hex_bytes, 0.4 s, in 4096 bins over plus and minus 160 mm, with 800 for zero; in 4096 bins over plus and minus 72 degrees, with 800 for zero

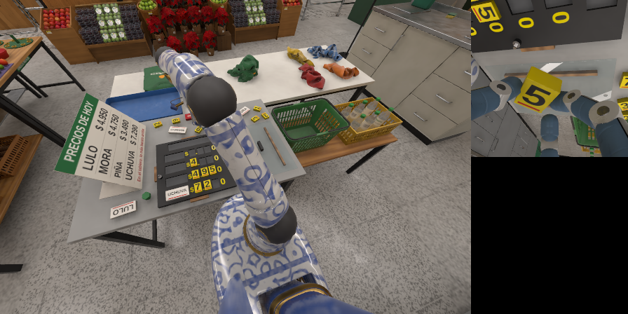R -113 476 497, 41 90 -14, 40 -4 91, 28, tips 0 -37 146, 6 5 146, -19 11 147. Base. Camera 670, 0 84 55, 100 0 0

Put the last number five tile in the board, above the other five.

86A642B219A97E4B6EE78800800800800800800800800800800800800
